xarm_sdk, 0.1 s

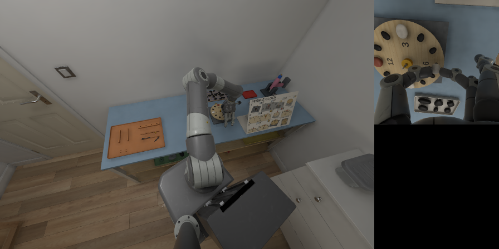R 365 -524 73, 0 1 -100, -93 36 1, 14, tips 0 -21 158, 30 96 176, 0 16 160, -30 95 176. Base. Head -34 57. Camera -2 117 940, 46 -31 -83, -56 -83 0
arm.set_servo_cartesian([365.3, -523.9, 72.6, 179.5, 0.5, -111.0])
arm.set_gripper_position(77)
arm.move_thumb(0.0, -21.4, 158.5)
arm.move_index(30.3, 95.6, 176.0)
arm.move_middle(0.0, 15.6, 160.2)
arm.move_ring(-30.3, 95.4, 176.0)
base.move(0.0, 0.0, 0.0)
head.move(-33.9, 56.6)

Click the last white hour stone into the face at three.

arm.set_servo_cartesian([364.5, -523.4, 66.4, 179.5, 0.5, -111.0])
arm.set_gripper_position(0)
arm.move_thumb(0.0, -15.9, 155.4)
arm.move_index(30.3, 95.9, 175.9)
arm.move_middle(0.0, 7.2, 155.4)
arm.move_ring(-30.3, 96.1, 175.4)
head.move(-33.8, 56.6)
